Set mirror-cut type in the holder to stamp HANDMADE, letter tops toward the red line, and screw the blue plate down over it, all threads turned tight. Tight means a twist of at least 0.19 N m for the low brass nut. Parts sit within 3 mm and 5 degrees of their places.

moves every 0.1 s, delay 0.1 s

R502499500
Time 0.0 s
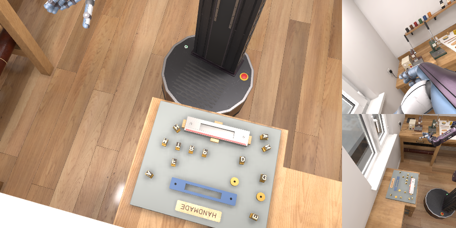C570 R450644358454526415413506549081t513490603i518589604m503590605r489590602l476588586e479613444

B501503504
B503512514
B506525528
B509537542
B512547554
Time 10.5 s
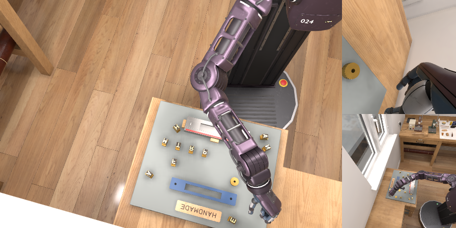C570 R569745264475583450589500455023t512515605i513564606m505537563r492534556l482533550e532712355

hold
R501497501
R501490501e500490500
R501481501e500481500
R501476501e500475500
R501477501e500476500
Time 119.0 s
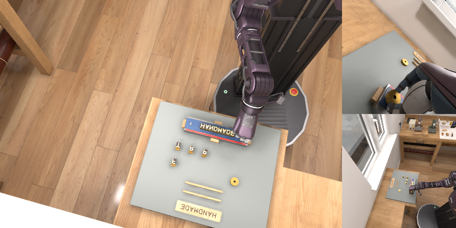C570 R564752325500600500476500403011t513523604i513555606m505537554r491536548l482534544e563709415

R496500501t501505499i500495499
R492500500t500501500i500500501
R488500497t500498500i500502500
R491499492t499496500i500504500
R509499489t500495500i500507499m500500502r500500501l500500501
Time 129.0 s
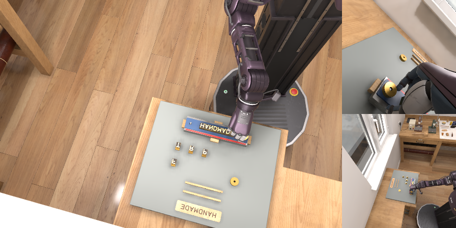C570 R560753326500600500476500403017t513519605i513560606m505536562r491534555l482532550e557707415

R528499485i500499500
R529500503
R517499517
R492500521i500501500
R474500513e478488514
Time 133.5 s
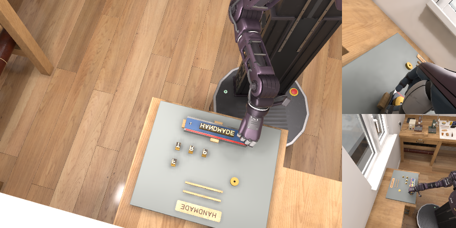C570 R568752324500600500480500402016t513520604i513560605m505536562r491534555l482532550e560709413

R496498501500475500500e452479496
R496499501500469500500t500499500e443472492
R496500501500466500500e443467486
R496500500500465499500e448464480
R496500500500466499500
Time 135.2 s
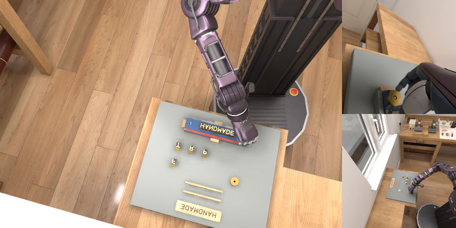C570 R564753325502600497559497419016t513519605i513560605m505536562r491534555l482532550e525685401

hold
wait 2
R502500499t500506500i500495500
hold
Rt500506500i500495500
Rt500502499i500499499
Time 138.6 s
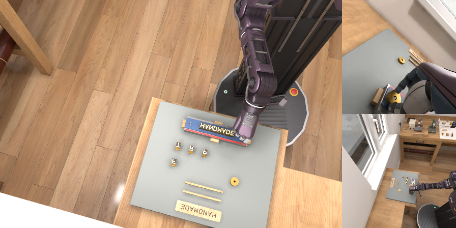C570 R564753325499600496462496408009t510524604i513554605m506537553r492536547l482535542e569711415

R500500500500514500500e504502494
R500500500500511500500
R500500500500508500500t512537480e503501496
R500500500501506501500
R500500500501505501500e499501497
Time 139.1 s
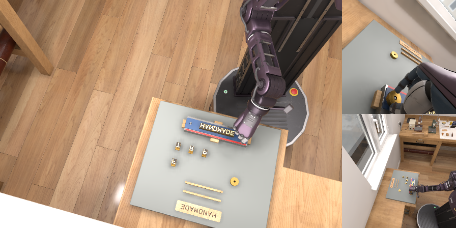C570 R564753325498600497445496417009t508524604i514554605m506537553r492536547l482535542e571712413

R500500500500506500500
R500500500500505500500e500500498
Rt514537480
hold
hold
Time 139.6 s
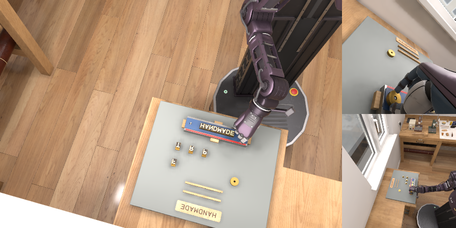C570 R564753325498600497440496420009t509524604i514554605m506537553r492536547l482535542e571712412

R500500500500506500500
R501500500500511500500
R501500500500514500500
R501500500500513500500t514538479
R500500500500509500500
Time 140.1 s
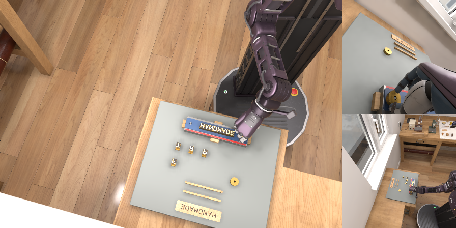C570 R564753325498600497430496429009t509524604i514554605m506537553r492536547l482535542e577713411

hold
hold
R501500499500500500500
Rt510536480i507469483
hold
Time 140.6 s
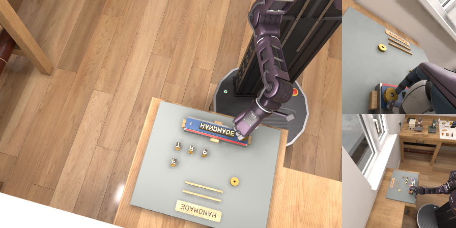C570 R563753326497600498426497433007t515525604i513553604m506537553r492536547l482535542e578713410

hold
hold
R504499495t505525490i504478491
Rt502506499i501495499
Rt500499500i500501500
R504499496t501497500i500503500
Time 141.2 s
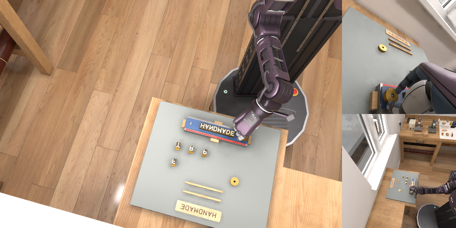C570 R563752325497600498426497433011t514523605i513554605m506537553r492536547l482535542e578713410

Rt502497499i500504499
Ri500503500
Rt501499499
Rt500497500i500499500m500500501r500500501l500500501
Rt499498500i500499500m500499505r500498503l500499503
Rt498499501i500501500m500500505r500499502l501497503
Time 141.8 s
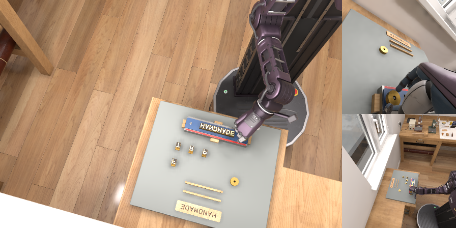C570 R564752325498600498426497433017t515519604i513558605m506537554r492536548l481535543e579713410

Rt498501501m500500505r500499505l500499503
R501498500500495500500t498496501i500506501m500500502l500500502
R501496500500486500500t499496500m500500502r500500502l500500502
R501494500500476501500m500500503r500500502
R500491500501469501500t500499500i500501500l500500501
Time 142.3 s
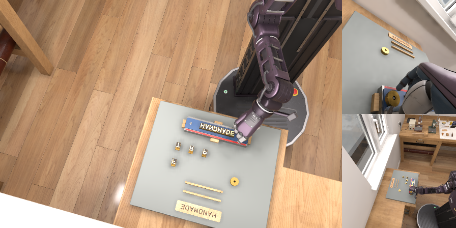C570 R564751325498600497435497424023t513515605i513563606m506537560r492535553l482533547e572712412

R501488500501464501500l500500501
R501486499501463501500r500500501l500500501
R501488500501466500500r500499501l501500502
R501490500501473500500r500499501
R501494500500482500500
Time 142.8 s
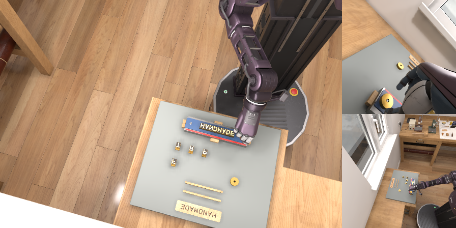C570 R564746325497600498486497401023t513514605i513564606m506537562r492534555l482533549e547703414

R502497500500491500500
R501499500
hold
hold
R501500499
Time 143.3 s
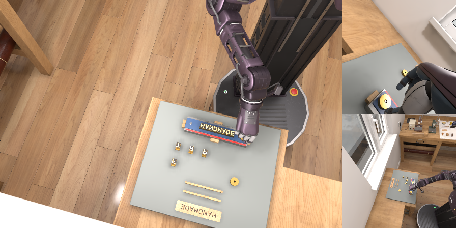C570 R564745325497600497497497400023t513514605i513564606m506537562r492534555l482533550e544701413

Re507504502
Re519510504
Re528514506
Re530514505
Re522510503
hold
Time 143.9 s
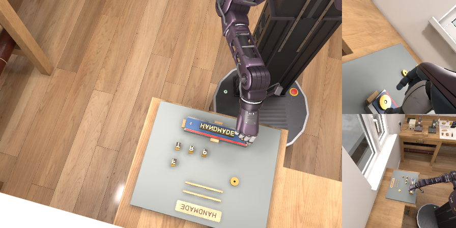C570 R564745325498600497497497400023t513514605i513564606m506537562r492534555l482533550e555706415

hold
hold
R499500492500496500500t500495500i500505500
R497500482500492500500
R493503468501486500500
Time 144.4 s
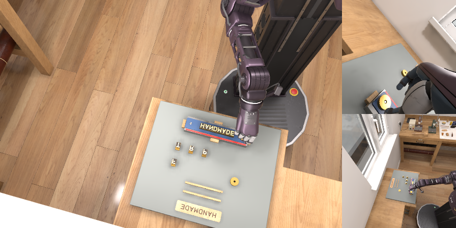C570 R564745323498600497501497400027t513512605i513566606m506537562r492534555l482533550e553706412

R491507459501482499500
R489512453501480499500
R489516452501479499500
R489518453501479499500e489487443
R489517455501480499500e498488444
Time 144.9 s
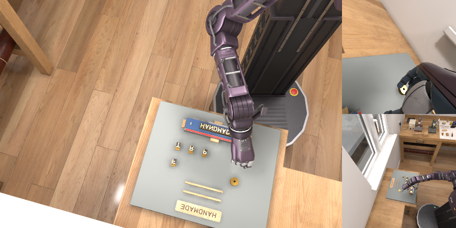C570 R559751302499600499531499405031t513510605i513569606m506537562r492534555l482533550e542700387

R491513464500484500500
R495508476500489500500
R498503489
R500500496
hold
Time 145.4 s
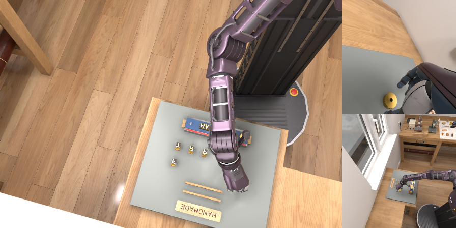C570 R555755289500600500550500413031t513510605i513569606m506537562r492534555l482533550e543697373

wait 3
R501500501
hold
R501500501
R501500501
hold
hold
R501502500t500506500i500495500
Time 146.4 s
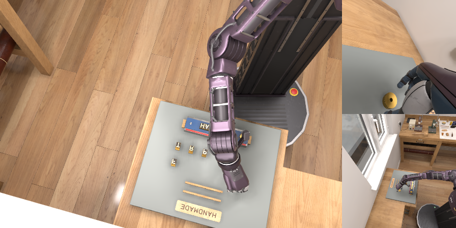C570 R556756289500600500550500413031t513510605i513569606m506537562r492534555l482533550e544697373

R501505500
R501507500500499500500t500506500i500495500
R501506500t500505500i500494500
R501505501t500504500i500494500
R501503501t500504500i500493500
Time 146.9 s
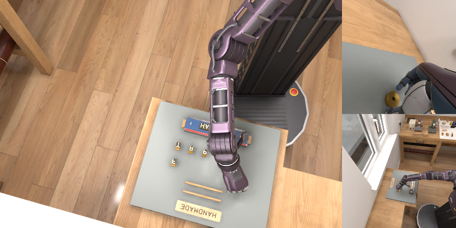C570 R556758289500600500550500414019t513517605i513561606m506537562r492534555l482533550e545698372

Rt500505500i500493500
R500502501t500505500i501492500
Rt500506499i501491499
Rt500506500i501489499
R500498502t500502499i501491498
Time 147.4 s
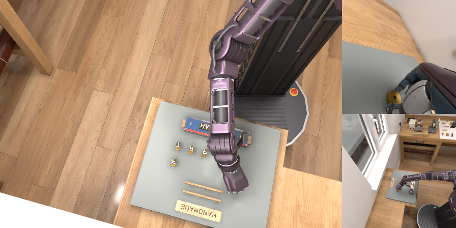C570 R556758289501600499550499414012t513522605i512557607m506537562r492534555l482533550e545698372

R500493502t500506498i501487496m500500499r500500499l500500499
R500486501t501509497i502488496m500500497r500500497l500500498
R500481502i502492497
R495479509500498501500i501492498m500500497l500500498
R488479518500494501500t500509498m500500497r500500498l500500498
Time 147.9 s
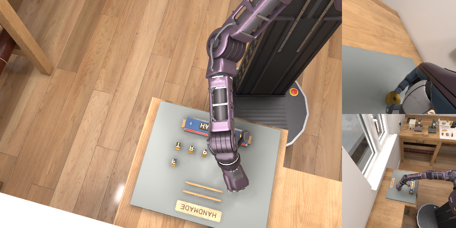C570 R555753290500600500550500414012t513521605i513554606m506537559r492534553l482533548e541696374

R478483531500489500500
R470489542500486499500m500500497r500500498l500500498
R465495549500484499500
R465499550500484500500
R465501549500484500500m500500499r500501498l500501499
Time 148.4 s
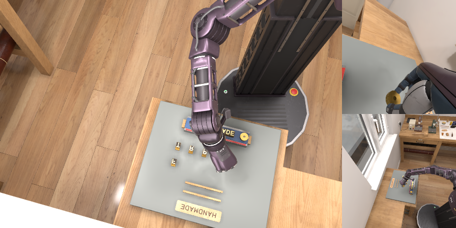C570 R542748307500600500567500426012t513521604i513554606m506537555r492534550l482533545e528689389

R465503549501484500500
R465503548501484500500
R466503546501484500500
R474503536500487500500r499501499
R483502525500491500500
